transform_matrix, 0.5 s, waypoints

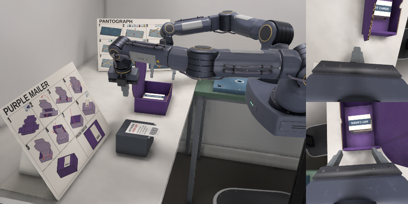R 529 -289 91, 5 50 -87, 100 -10 0, 92. L 665 4 121, -4 -38 -93, -100 10 0, 0. Base. Camera 495 1274 677, 4 -91 -42, -100 -7 4
right matrix: 0.082 0.995 0.049 0.529 0.861 -0.096 0.499 -0.289 0.501 0.001 -0.865 0.091; gripper: 0.092
left matrix: -0.091 -0.995 -0.036 0.665 -0.922 0.098 -0.376 0.004 0.377 -0.001 -0.926 0.121; gripper: 0.000
base: 0.000 0.000 0.000

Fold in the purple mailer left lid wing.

right matrix: 0.106 0.993 0.061 0.536 0.859 -0.122 0.498 -0.280 0.501 0.000 -0.865 0.074
left matrix: -0.116 -0.992 -0.048 0.669 -0.919 0.126 -0.373 -0.006 0.376 0.001 -0.926 0.121; gripper: 0.001
